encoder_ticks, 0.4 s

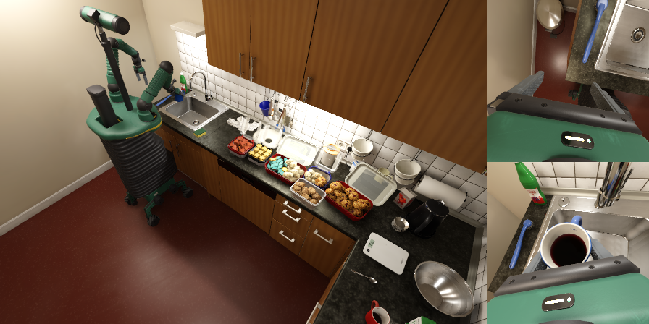R joints 8 46 43 121 -136 31 120, 541 55 1042, 60 29 -74, 44 -90 0, 78. L joints 29 20 -1 112 1 48 -31, 402 396 1114, 0 0 -100, 0 -100 0, 110. Torso joints 776. Base. Camera -677 -1741 2298, 54 44 -72, 64 -77 1
2142,2566,2542,3425,498,2403,3408,78,2380,2271,2033,3323,2055,2598,1696,110,776,0,0,2048

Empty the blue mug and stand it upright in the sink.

2122,2595,2501,3433,595,2513,3435,68,2381,2270,2033,3323,2056,2597,1696,110,776,0,0,2048
